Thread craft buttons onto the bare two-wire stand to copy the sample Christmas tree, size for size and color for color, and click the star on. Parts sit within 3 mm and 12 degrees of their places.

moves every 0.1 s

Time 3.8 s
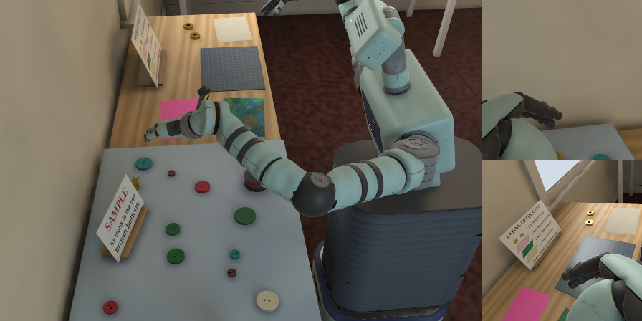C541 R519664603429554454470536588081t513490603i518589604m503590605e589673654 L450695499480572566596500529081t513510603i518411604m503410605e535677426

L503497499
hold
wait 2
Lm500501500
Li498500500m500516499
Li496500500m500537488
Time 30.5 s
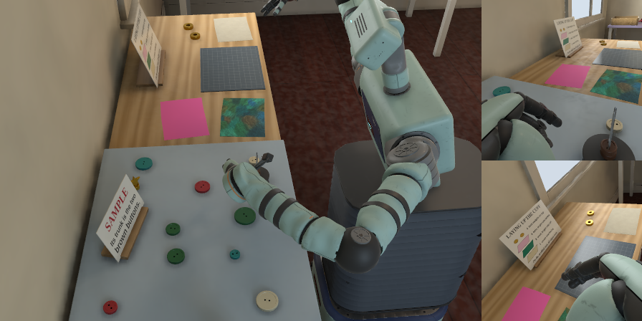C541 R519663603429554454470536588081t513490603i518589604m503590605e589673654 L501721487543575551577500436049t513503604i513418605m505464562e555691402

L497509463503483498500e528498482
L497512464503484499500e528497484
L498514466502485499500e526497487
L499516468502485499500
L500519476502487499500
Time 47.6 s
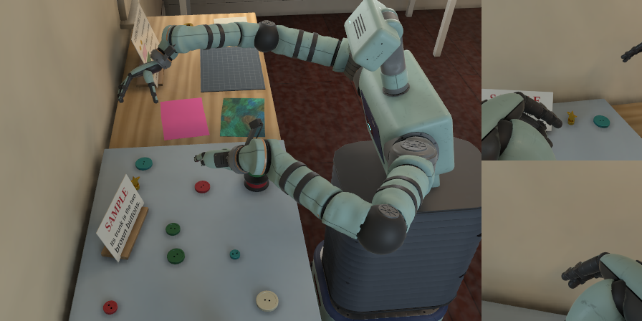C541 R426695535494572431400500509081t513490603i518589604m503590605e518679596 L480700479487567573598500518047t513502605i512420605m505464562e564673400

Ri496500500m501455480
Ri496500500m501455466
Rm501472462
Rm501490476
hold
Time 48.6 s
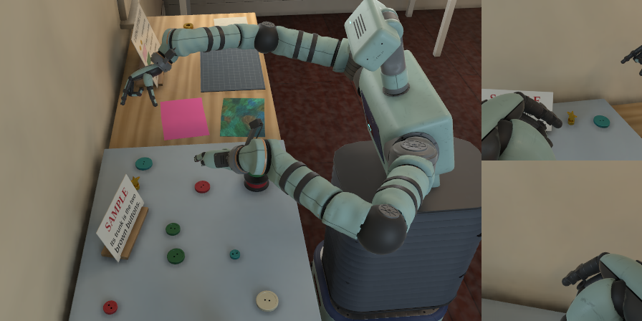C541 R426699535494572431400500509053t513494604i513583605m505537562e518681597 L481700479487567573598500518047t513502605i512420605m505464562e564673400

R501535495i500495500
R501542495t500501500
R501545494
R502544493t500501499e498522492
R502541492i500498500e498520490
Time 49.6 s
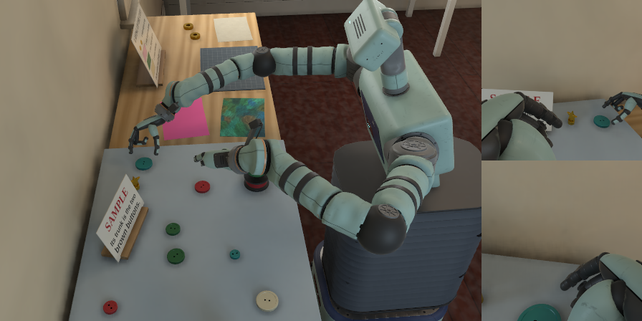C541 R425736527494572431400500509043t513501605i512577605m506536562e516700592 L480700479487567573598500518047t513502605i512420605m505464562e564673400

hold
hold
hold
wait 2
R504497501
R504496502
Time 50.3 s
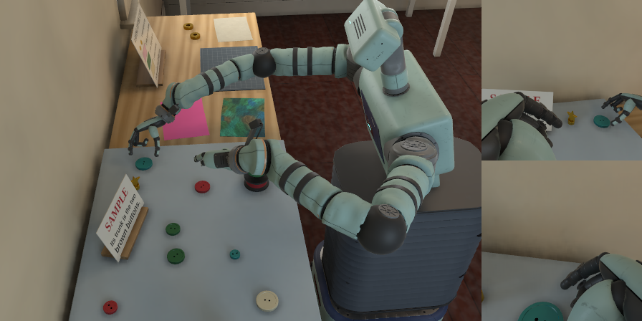C541 R425737527494572431400500509044t513501605i513578605m505537563e516700592 L480700479487567573598500518047t513502605i512420605m505464562e564673400

hold
hold
R503498501
hold
R502499500
R502502496
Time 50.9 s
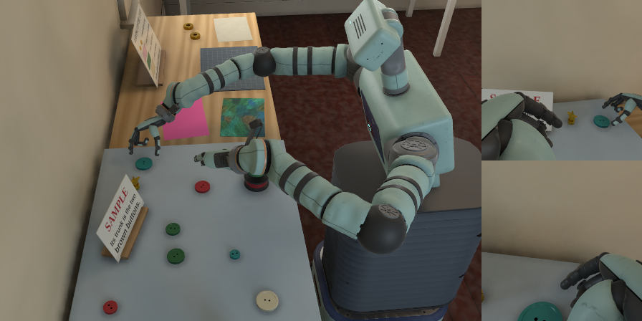C541 R425737527494572431400500509044t513501605i513578605m505537563e516700592 L480700479487567573598500518047t513502605i512420605m505464562e564673400

R502506492
R502509492
R502509494
R502507497
R502504499
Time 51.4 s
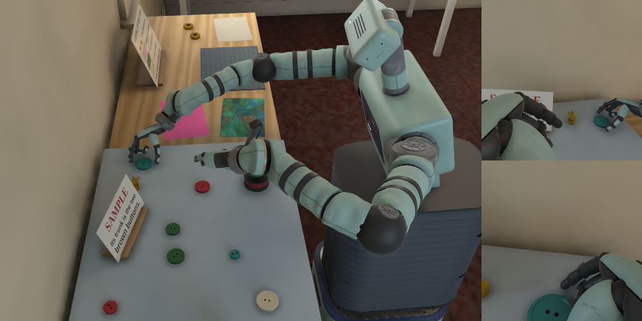C541 R425742523494572431400500509044t513501605i513578605m505537563e516703588 L480700479487567573598500518047t513502605i512420605m505464562e564673400

R502501500
hold
hold
Rt500503500i500495500
Rt500509500i500489500
Rt500511500i500487500
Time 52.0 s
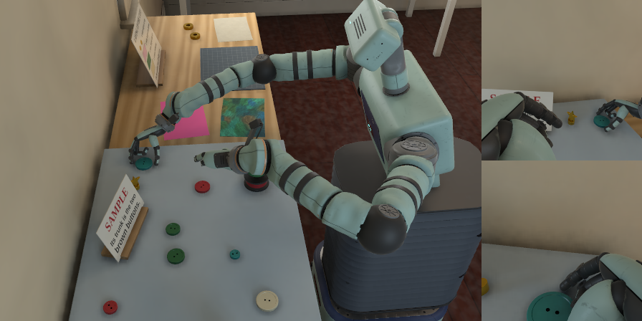C541 R425742523494572431400500509039t513504605i513573605m505537563e516703588 L480700479487567573598500518047t513502605i512420605m505464562e564673400

Rt500511500i500494500
Rt500499500i500499500
Rt500502500i500494500m500500499
Rt500507499i501488499m500500497
Rt500513499i501486498
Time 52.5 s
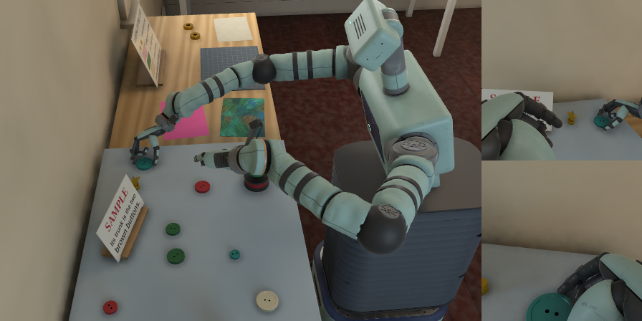C541 R425742523494572431400500509032t513507605i513567605m505537562e516703588 L480700479487567573598500518047t513502605i512420605m505464562e564673400

Rm500500497
Rt500516498i501486498m500500497
hold
Rm500500497
Rt501514499
R503496501
R503489501m500500498
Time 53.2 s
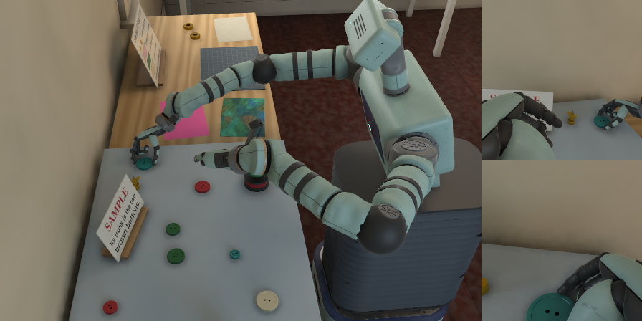C541 R425742523494572431400500509031t513508604i513566605m505537556e516703588 L480700479487567573598500518047t513502605i512420605m505464562e564673400

R506480500
R517472497
R529467493500499500500t501515499m500501498
R540471492e506471527
R546476490500498500500
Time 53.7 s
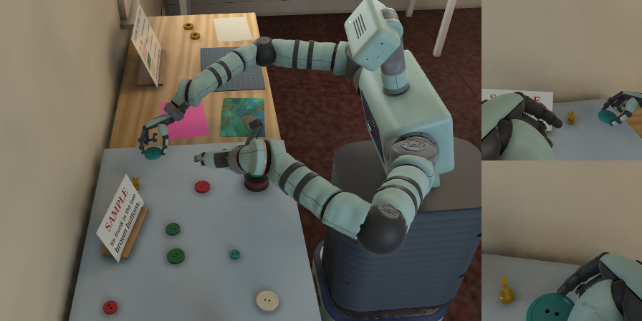C541 R436729521493572431400500509031t513508605i513566605m505537553e517691599 L480700479487567573598500518047t513502605i512420605m505464562e564673400

R549479489
R549482489500498499500
R548482488
R549483488500497499500
R550483488
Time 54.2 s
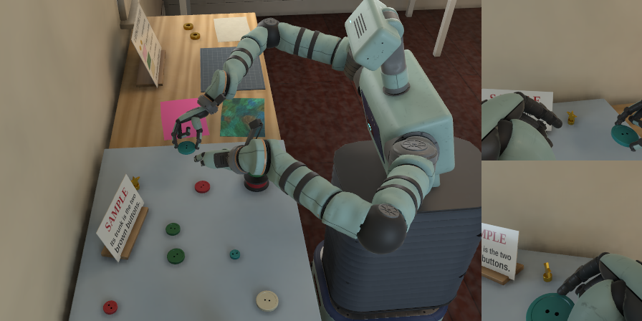C541 R462719514495572431400499506031t513508605i513566605m505538553e522683610 L480700479487567573598500518047t513502605i512420605m505464562e564673400

R549483488500498499500e504487505
R549484488500497499500e504485503
R549485488
R549485488500498500500
R549486488500498500500
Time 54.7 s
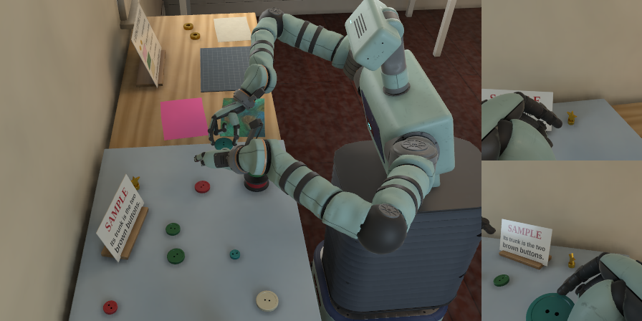C541 R488711508497572430400499503031t513509605i513566605m505538553e524676612 L481700479487567573598500518047t513502605i512420605m505464562e564673400

R548488488500498499500
R544493489
R533502492
R521509495e496501492
R510509498500499500500
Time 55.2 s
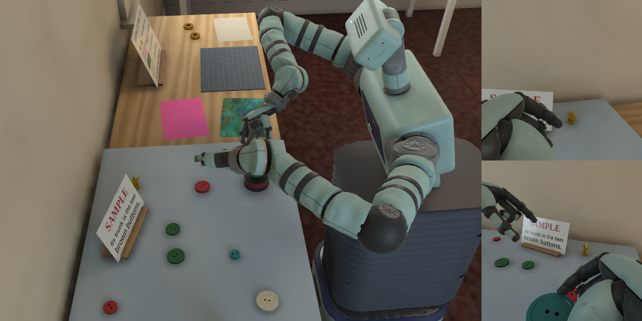C541 R507711503498572430400500502031t513509605i513566605m505538553e523672607 L481700479487567573598500518047t513502605i512420605m505464562e564673400

R504506500
R502502501501499500500
hold
hold
hold
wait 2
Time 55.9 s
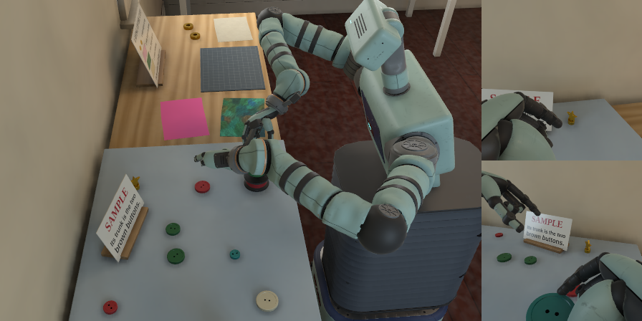C541 R508713503499572431400500501031t513509605i513566605m505538553e522673606 L480700479487567573598500518047t513502605i512420605m505464562e564673400

R500499501
R499499500
R500499500
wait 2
R501499501
R501500501
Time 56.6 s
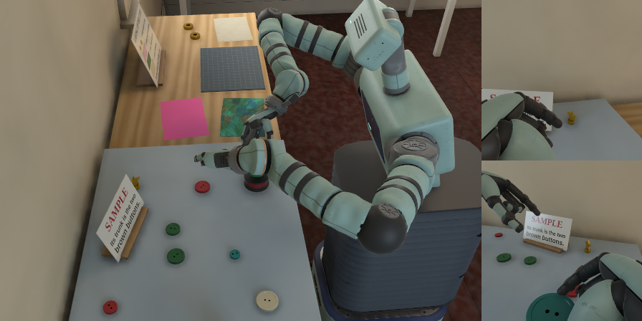C541 R508713503499572431400500501031t513509605i513566605m505538553e522673606 L480700479487567573598500518047t513502605i512420605m505464562e564673400

R501500501
R502501501
R502501501
R501501501t500515498i502485498
R501501501
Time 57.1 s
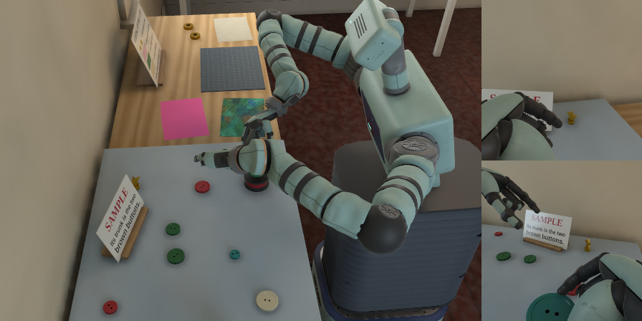C541 R508714503499572431400500501031t513509605i513566605m505538553e522674606 L480700479487567573598500518047t513502605i512420605m505464562e564673400

R501501500
R501500500
hold
R501499501
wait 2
R501501501
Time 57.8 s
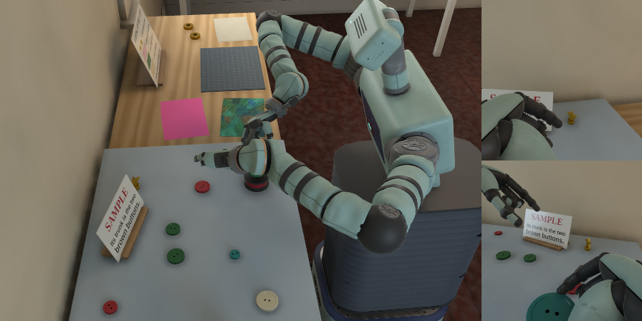C541 R508715503499572431400500501031t512509604i513567605m505538553e522675606 L480700479487567573598500518047t513502605i512420605m505464562e564673400

R501504501
R501508501
R502511500
R502514500t502514499
R501516501
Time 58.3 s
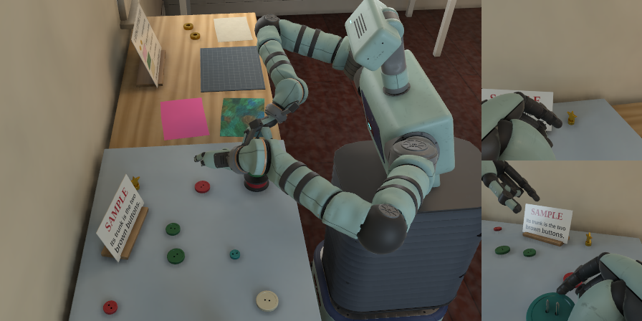C541 R508721503500572431400500501031t512509604i513567605m505538553e521680606 L480700479487567573598500518047t513502605i512420605m505464562e564673400

R501514501499500500500
R501511501
R501507501
R501504501
R501502500e499511501
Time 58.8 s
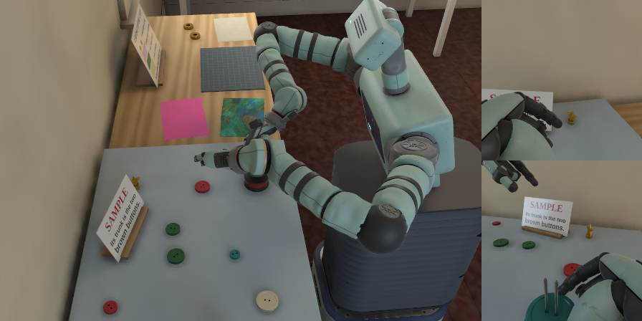C541 R508727503500572430400500501031t513508605i513566605m505538553e520685606 L480700479487567573598500518047t513502605i512420605m505464562e564673400

R501501500t501511499i500489498e499513501
Rt500504500i500496500e500508501
Rt500499500i500501500
Rt500499500i501501500
Rt500498500i501502500
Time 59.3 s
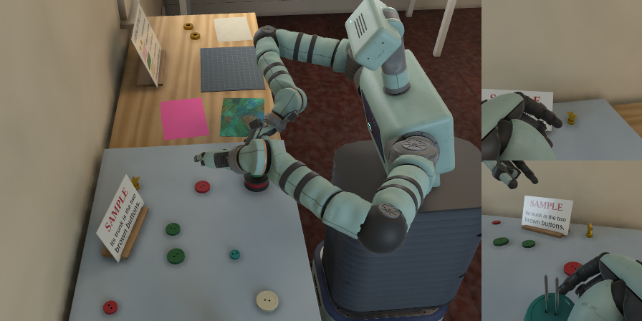C541 R508727503500572430400500501034t513507605i513568605m505538553e520688606 L481700479487567573598500518047t513502605i512420605m505464562e564673400

Rt500498500i500502500
Rt500495500i500507500m500500501
Rt500495500i499508500m500499505
Rt500497500m500500505
Rm500500505
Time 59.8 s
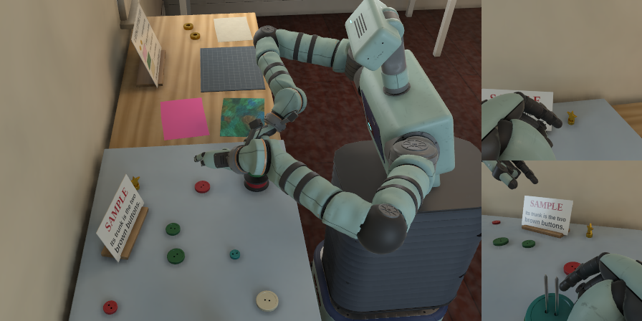C541 R508727503500572430400500501042t513502605i513576606m505537557e520688606 L480700479487567573598500518047t513502605i512420605m505464562e564673400

R501498501m500500505
R501496501
R501495501
Rm500500501
Rm500500501
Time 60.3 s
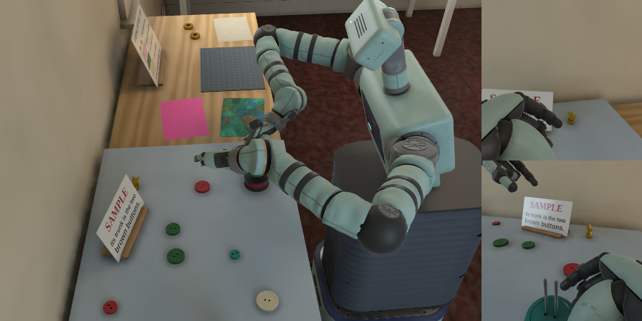C541 R508727503500572430400500501043t513501605i513577606m505537562e520688606 L480700479487567573598500518047t513502605i512420605m505464562e564673400

hold
hold
R502493504
R502486509
R500478515500501500500
R496475518499502500500t500502500i500498500
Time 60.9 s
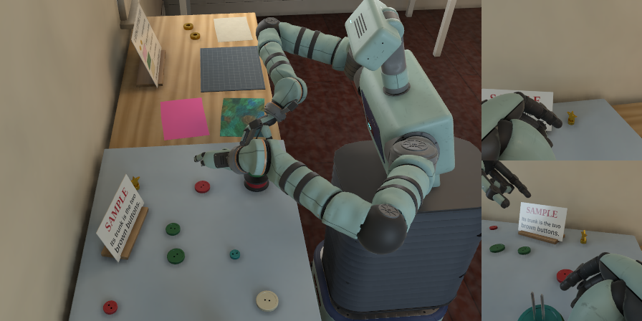C541 R508721507499572430400500501043t513501605i513577606m505537562e522684610 L480700479487567573598500518047t513502605i512420605m505464562e564673400

R479486513498505500500t500503500i500497500
R462501506497508500500t500508500i500493500m500500498
R454513500495510501500t499500500i500499500m500499500e495517494
R454519496495511501500t500499500i500501500
R457522494496511501500m500500501
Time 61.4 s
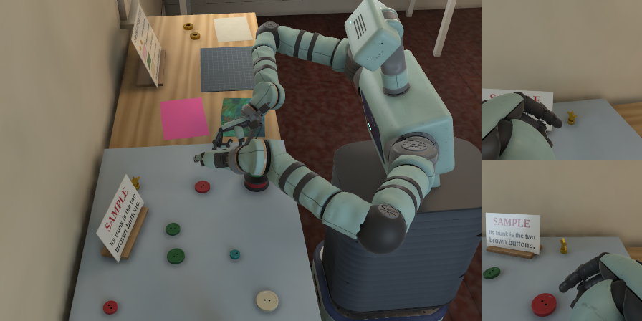C541 R485724509487567427402501518038t512504605i513574606m505536562e522688611 L480700479487567573598500518047t513502605i512420605m505464562e564673400

R462523493496511502500e493540483
R471523492496509502500e496549483
R479523491497507501500e499548483
R488519491498505501500e501541485
R495513493498503502500e503532488
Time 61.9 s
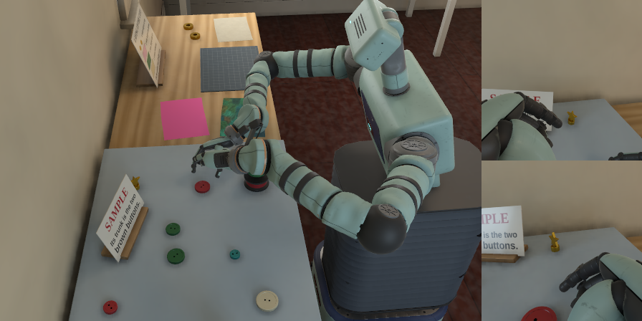C541 R472736504477563426405501530039t513504605i513574606m505537562e520709602 L480700479487567573598500518047t513502605i512420605m505464562e564673400

R499506497e503518493
hold
R502499500499501500500
hold
R501499500500500500500
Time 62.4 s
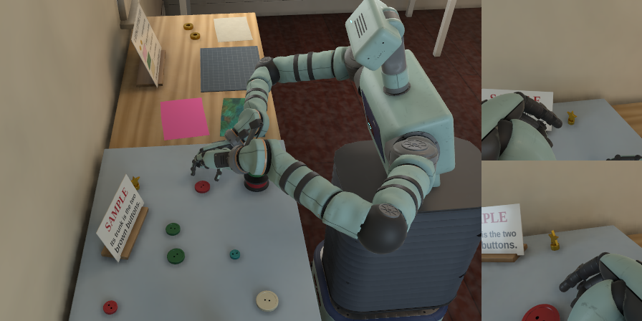C541 R472737503475562425405500531039t513504605i513574606m505537562e521713601 L481700479487567573598500518047t513502605i512420605m505464562e564673400

R501499500
R500501496
R498504493
R497507492
R498508492e501512490
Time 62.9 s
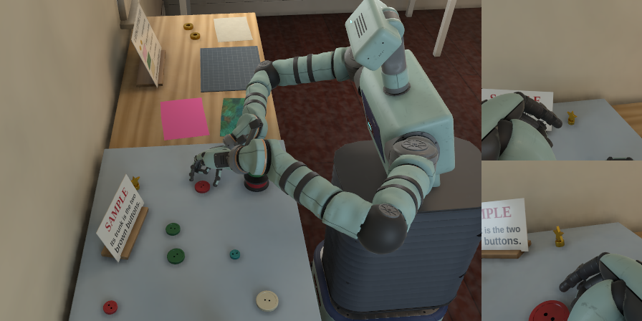C541 R471740500476562425405500531039t513504605i513574606m505537562e520715598 L480700479487567573598500518047t513502605i512420605m505464562e564673400

R499507496e502515493
R501505498e503513496
Re502507497
hold
hold
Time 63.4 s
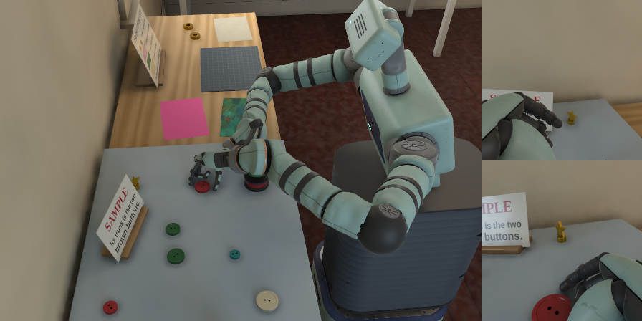C541 R471742499476562425405500531039t513504605i513574606m505537562e522720596 L481700479487567573598500518047t513502605i512420605m505464562e564673400

Rt500502500i500498500
Rt500508500i500492500
Rt500511500i500489500
Rt500511500i500489500
Rt500508500i500495500
Rt500500499
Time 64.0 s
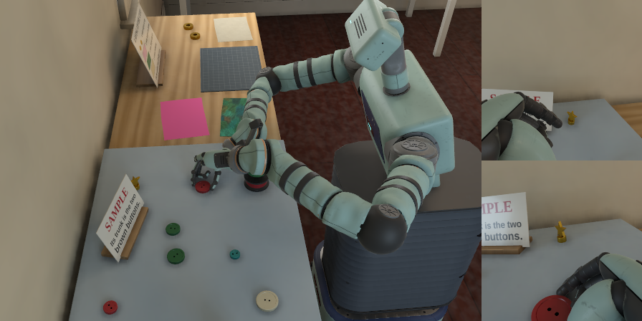C541 R471742499476562425405500531026t513512605i513565606m505537562e522720596 L481700479487567573598500518047t513502605i512420605m505464562e564673400

Rt500505499i501492498m500500498
Rt500510498i501487497m500500497
Rt500513498i501487497
Rt501515498i501487498m500500497
hold
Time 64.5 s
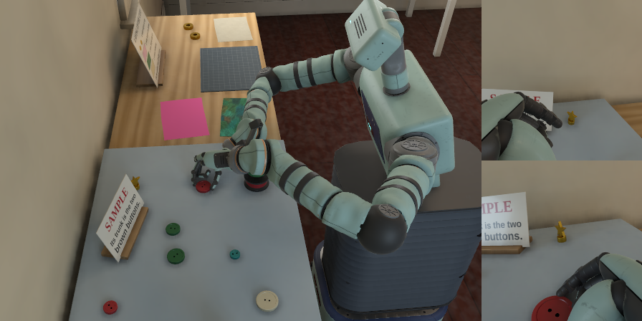C541 R470743499476562425405500531025t513512604i513563605m505537559e522720596 L480700479487567573598500518047t513502605i512420605m505464562e564673400

Rm500500497
Ri502486498
R501497501
R501492501m500500498
R502483501500499500500
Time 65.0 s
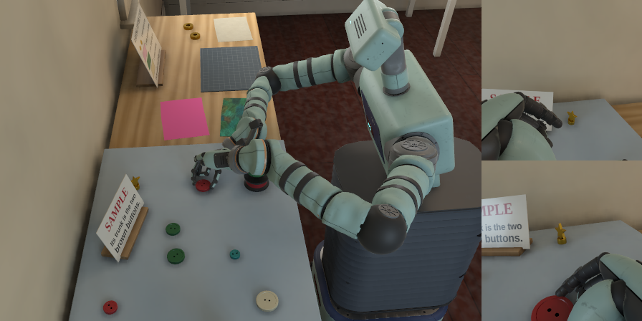C541 R470741499476562425405500531025t513512604i513563606m505537556e521719596 L480700479487567573598500518047t513502605i512420605m505464562e564673400

R507472502500494500500
R515464503500488500500m500500498
R523463504500484500500e498473520
R529467504500483500500e500473521
R532470504500482500500m500501499e503476521
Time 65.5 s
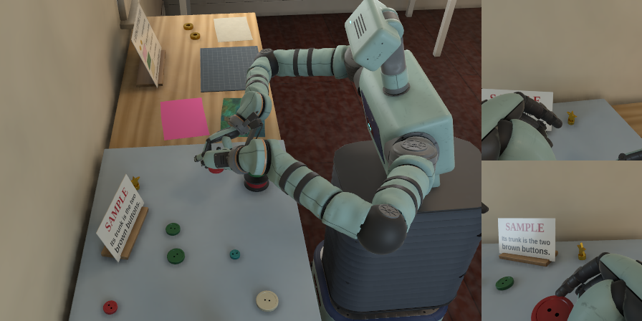C541 R482723500494562422400500507025t513512604i513563606m505537553e520708604 L480700479487567573598500518047t513502605i512420605m505464562e564673400

R532472504500482500500e504478519
R533474504500482500500
R535475504500482499500
R536476504500483499500
R536480504500484499500
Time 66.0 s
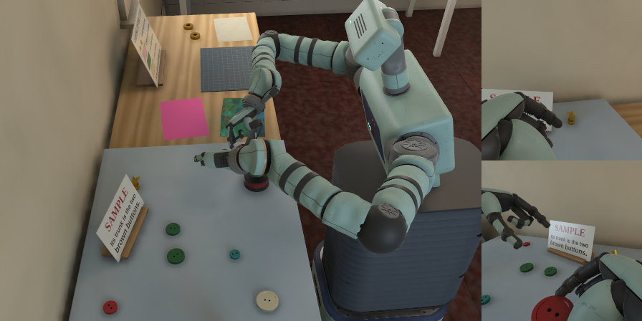C541 R501710502519562424403500475026t513512604i513563606m505538553e523696614 L480700479487567573598500518047t513502605i512420605m505464562e564673400

R528492503499487500500
R518505502499491500500
R510509501500495499500
R504507500
hold
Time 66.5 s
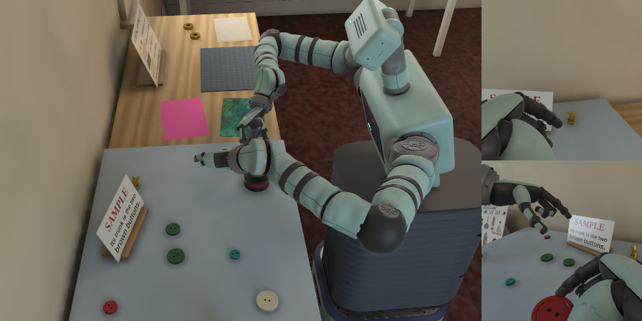C541 R508713503528562427407500465026t513512604i513563606m505538553e524697616 L480700479487567573598500518047t513502605i512420605m505464562e564673400

hold
hold
R501499501500501500500
R501500501
R502501501500501500500
R502501501
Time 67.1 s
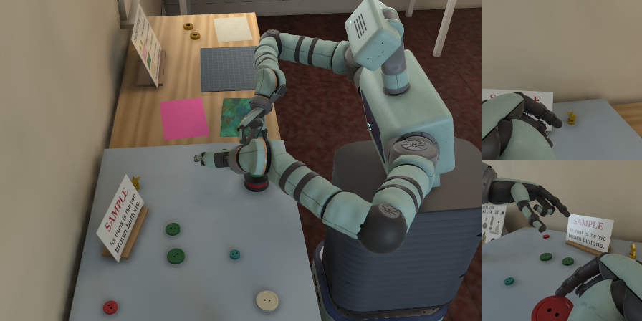C541 R508713503527562426406500466026t513512604i513563606m505538553e524698617 L480700479487567573598500518047t513502605i512420605m505464562e564673400

R501501501
R501501500
R501502500
R501502501
R501503501t502514498
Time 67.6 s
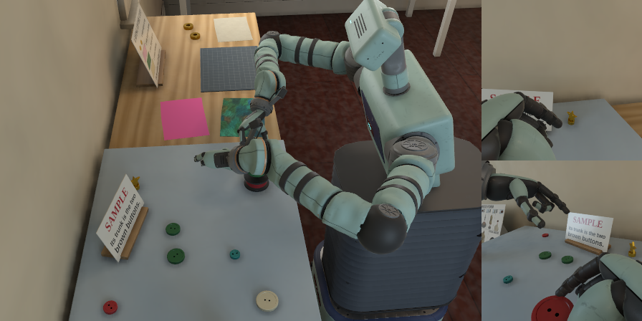C541 R508715503527562426406500466026t513512604i513563606m505538553e524699617 L480700479487567573598500518047t513502605i512420605m505464562e564673400

R501504500
R501507500
R501511501
R502514501
R502515500
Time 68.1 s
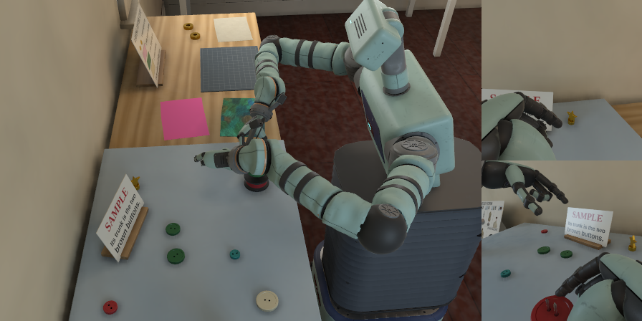C541 R508720503527562426406500466026t514512604i513563606m505538553e525703617 L480700479487567573598500518047t513502605i512420605m505464562e564673400

R501511500
R501507501
R501504501
R501502500
hold
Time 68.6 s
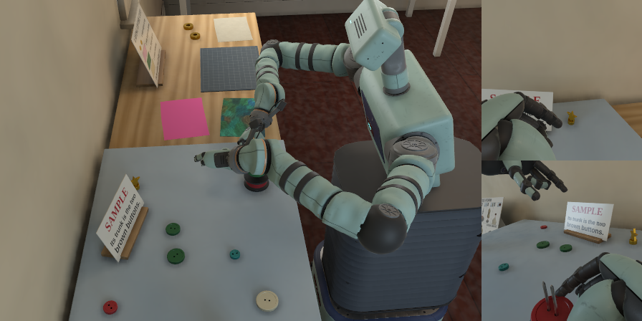C541 R508725503527562426406500466026t514512604i513563606m505538553e526707617 L481700479487567573598500518047t513502605i512420605m505464562e564673400

Rt501511499i501490498
Rt500504500i500496500
Rt500499500i500501500
Rt500499500i500501500
Rt500498500i500502500
